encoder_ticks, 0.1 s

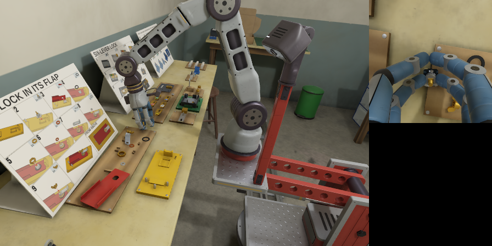R joints -15 18 113 2 65 -86, 710 114 33, -28 -5 -96, -19 98 0, 0, tips 18 -8 145, 18 6 144, -18 14 147, -18 -14 147. Torso joints 245. Base. Camera 439 942 539, 12 -86 -49, -98 -19 8
1872,2258,3339,2066,2782,1066,0,18,-8,145,18,6,144,-18,14,147,-18,-14,147,245,0,0,2048

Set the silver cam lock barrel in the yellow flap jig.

1861,2240,3344,2098,2792,1152,0,18,-7,145,18,4,144,-18,5,144,-18,-5,144,245,0,0,2048
